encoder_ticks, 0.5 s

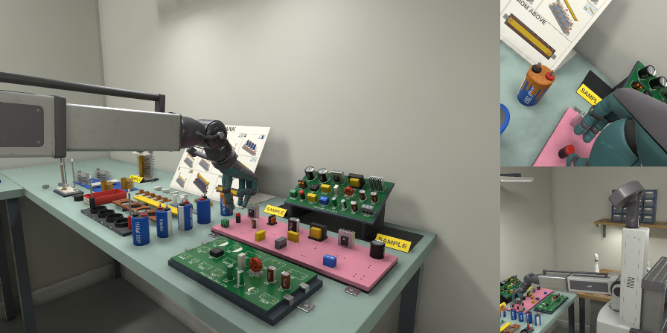R joints -5 85 195 2 -48 -2, 827 89 55, 0 1 -100, 99 12 0, 23, tips 15 28 122, 23 67 123, 6 66 123, -9 31 78, -18 32 70. Torso joints 691. Base. Camera 309 -566 312, 64 75 -18, 76 -65 0
1990,3012,195,2068,1503,2022,23,15,28,122,23,67,123,6,66,123,-9,31,78,-18,32,70,691,0,0,2048

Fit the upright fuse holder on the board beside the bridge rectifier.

1993,2981,198,2072,1534,2017,24,15,28,122,23,67,123,6,66,123,-9,31,78,-18,32,71,691,0,0,2048
